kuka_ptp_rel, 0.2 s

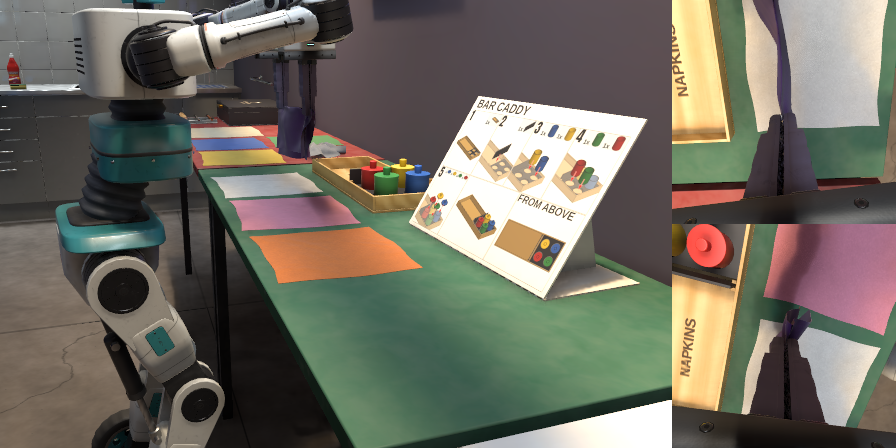R joints 105 20 -83 95 -77 100 -10, 430 -49 212, 3 0 -100, -100 5 -3, 2. L joints 103 35 -83 101 103 -102 -25, 437 137 210, 2 0 -100, -100 6 -2, 2. Torso joints 362. Base. Camera -180 -1364 361, 44 85 -29, 89 -46 1

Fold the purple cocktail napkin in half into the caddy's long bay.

R: PTP_REL {A1 -0.17, A2 -1.43, A3 -0.75, A4 -4.35, A5 -2.66, A6 -0.93, A7 -1.99}
R: GRIP(1.7)
L: PTP_REL {A1 -0.67, A2 -0.80, A3 -0.03, A4 -4.59, A5 -2.83, A6 0.68, A7 -4.92}
L: GRIP(0.9)
